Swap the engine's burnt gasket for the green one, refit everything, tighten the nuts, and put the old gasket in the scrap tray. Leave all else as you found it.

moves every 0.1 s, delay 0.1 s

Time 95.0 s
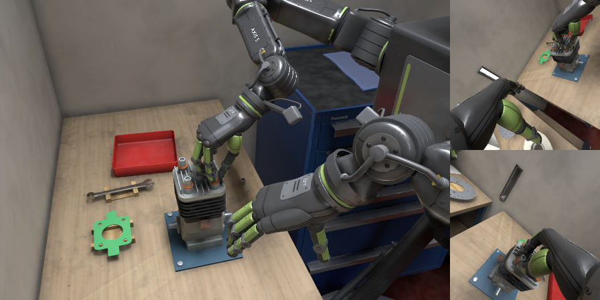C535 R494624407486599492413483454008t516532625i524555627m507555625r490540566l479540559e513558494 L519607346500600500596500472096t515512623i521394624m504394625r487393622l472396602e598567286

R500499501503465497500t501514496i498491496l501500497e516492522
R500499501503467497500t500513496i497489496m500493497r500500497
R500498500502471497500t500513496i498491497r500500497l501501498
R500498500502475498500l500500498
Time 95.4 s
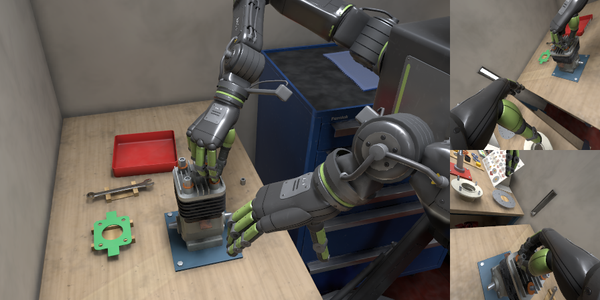C535 R494624407495599491448489415003t517536624i524555626m506553625r490540562l479540556e520556505 L519607346500600500596500472096t515512623i521394624m504394625r487393622l472396602e598568286

R500498500503476499500r500500497l500500498e496507498
R500498499503475500500e492521499
R500499500503471500500t499510497i498493498m500496498r500501497l500501498e490529499
R500499500504466500500r500501497l500501498e486533491
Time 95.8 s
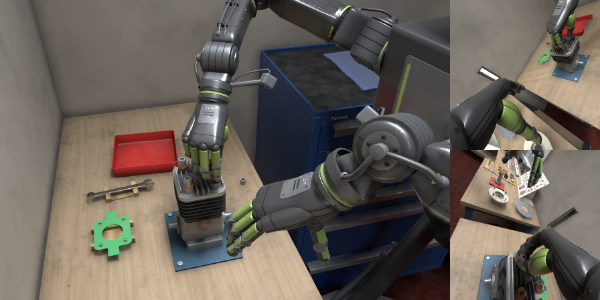C535 R493623407498600494482494402003t517536624i525555626m506552625r490540559l479540554e519558505 L519607346500600500596500472096t515512623i521394624m504394625r487393622l472396602e598568286

R501498500505461500500t499512496i497492497m500495497l500501498
R501499500505455501500t499513495m499493496r500501498
R502498500504452502500i497491496l500501499
R502498500503459502500m499493497r500502499
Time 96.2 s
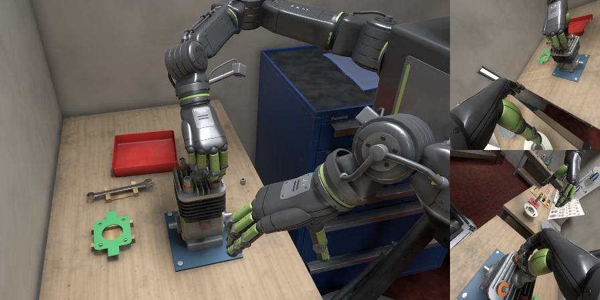C535 R493623407499600500543500410003t517536624i524556626m506553625r490541557l478541552e513569498 L519607345500600500596500472096t515512623i521394624m504394625r487393622l472396602e598568286

R501498501502470502500t499512496
R501499501501484501500t499510497i498492497m500495498
Rt499509497m500496498
Rt499511497m500495498
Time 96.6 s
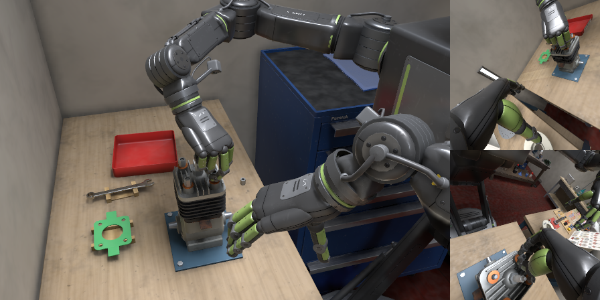C535 R493623407497600501573503431003t517536624i524556626m505552625r490543556l478542551e508571488 L520607345500600500596500472096t515512623i521394624m504394625r487393622l472396602e598568286

Rt499512496
Rt499513495i498491497m500494497
R501496501
R501493501m500493497
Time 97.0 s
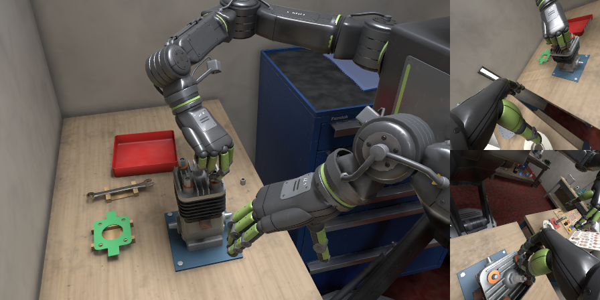C535 R493623407497600501572503431003t517537624i524556626m506553625r490543556l478542551e508571487 L519607345500600500596500472096t515512623i521394624m504394625r487393622l472396602e598568286

R501489501t499513496i498490497
R501484502
R501478503t498511496i498492497m500495497
R500474507500502500500t498510497i498494498m500496498
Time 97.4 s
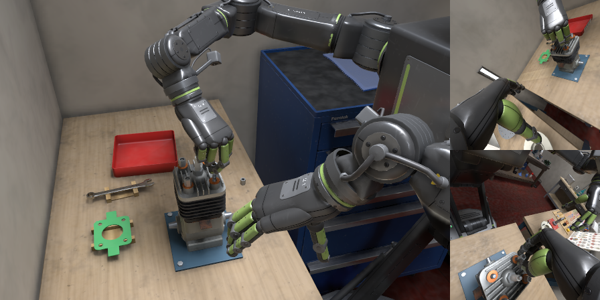C535 R494617407496600501572504431002t517536624i525554626m506552625r490543556l478542551e508569488 L519607346501600500596500472096t515512623i521394624m504394625r487393622l472396602e598568286

R498480522500507500500e509492519
R496490539500511500500t499510497e516496534
R495499550500514500500e522504543
R496505555500516500500e525509543
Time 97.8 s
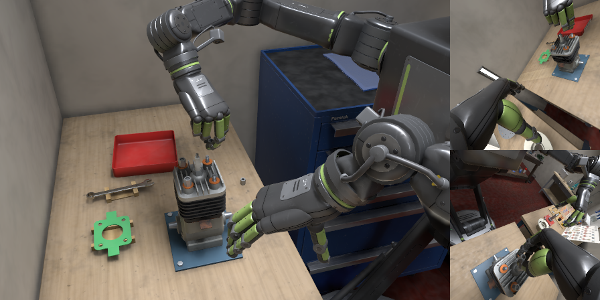C535 R492611419496600502564504423003t516535624i525555626m506552625r490543556l478542551e512566497 L519607345500600500596500472096t515512623i521394624m504394625r487393622l472396602e598568286

R501515551500514499500e528511541
R508525543500512499500t499512496i498493497
R515534536501509500500t499510497i498494498
R520540532501508500500
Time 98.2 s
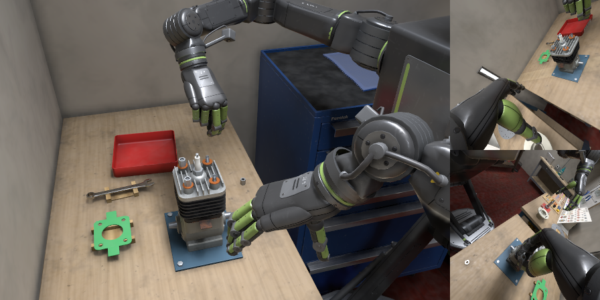C535 R492618439498600502548503412003t516535624i525555626m506552625r490543556l478542551e525571516 L519607346500600500596500472096t515512623i521394624m504394625r487393622l472396602e598568286

R522542530500507500500
R520543528500507500500
R515547522500506500500
R509551515500504501500
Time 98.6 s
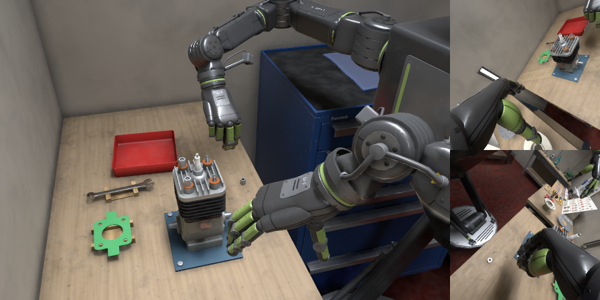C535 R500639454498600503536503407003t516535624i524555626m506552625r490543556l478542551e538578527 L519607346500600500596500472096t515512623i521394624m504394625r487393622l472396602e598568286

R505552509t500511497
R502550506500501500500t500513496i498493497m500495497
R502541503500501500500t500514495i498492497m500494497
R502530501t500514495
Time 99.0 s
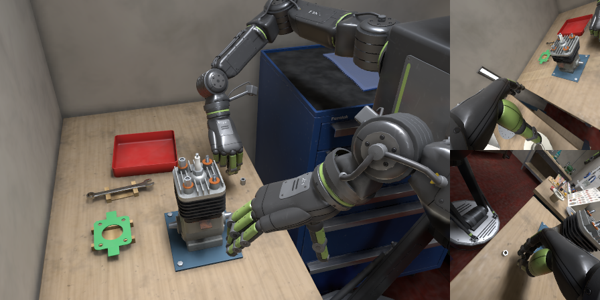C535 R502663458498600503533504406003t516535624i524555626m506552625r490543556l478542551e539582528 L519607346501600500596499472096t515512623i521394624m504394625r487393622l472396602e597568286

R502519500e492502495
R501512500t499509497i498493498m500495498e493500495
R500506500
R501503500i498493497
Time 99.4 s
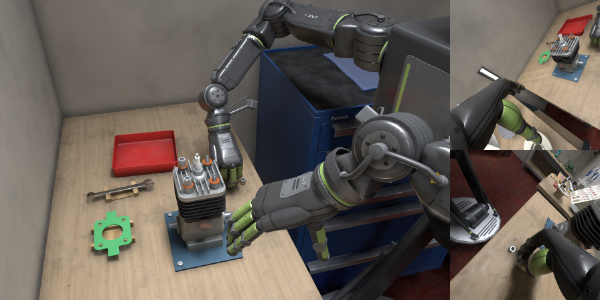C535 R502671458498600503533504406003t517536624i525555626m506553625r490543556l478542551e536583525 L519607346500600500596500472096t515512623i521394624m504394625r487393622l472396602e598568286

R501501499t499510497
Rt499512496
Rt500514495
Rt500516495i498493498m499495497
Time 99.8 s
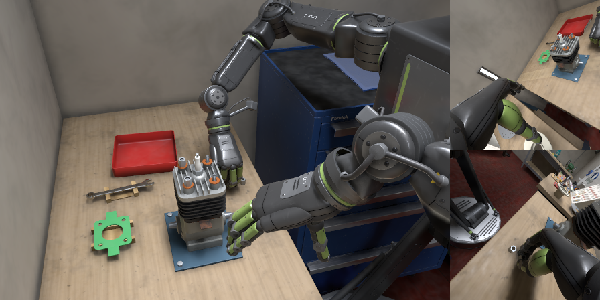C535 R502672458497600503533504406003t516534624i525554625m506552625r490543556l478542551e535583525 L519607346500600500596500472096t515512623i521394624m504394625r487393622l472396602e598568286

Rt500512496i498495498m499496498
R501500500500501500500t500504499i499498499m500499499
Rt500498500i500501499m501501500
R501499499t500496500i500503500m501504500
